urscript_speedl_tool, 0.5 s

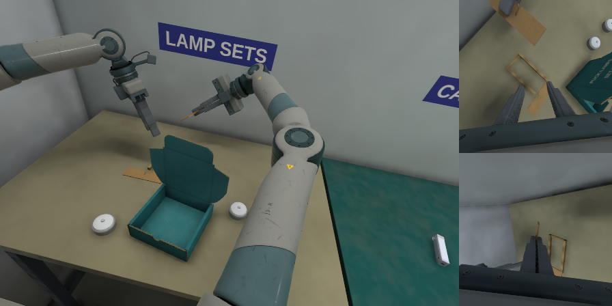R -66 425 741, -76 64 14, 57 75 -34, 2. L -195 436 615, 35 94 -5, 54 -24 -81, 52. Camera 585, 8 63 77, 99 -13 0

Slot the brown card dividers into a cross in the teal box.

speedl(in_tool([-0.011, 0.024, 0.000, 0.00, 0.00, 1.26]), a=5) # right
rq_move(255) # right
speedl(in_tool([-0.153, 0.012, 0.108, 0.17, -0.48, 1.15]), a=5) # left
rq_move(151) # left
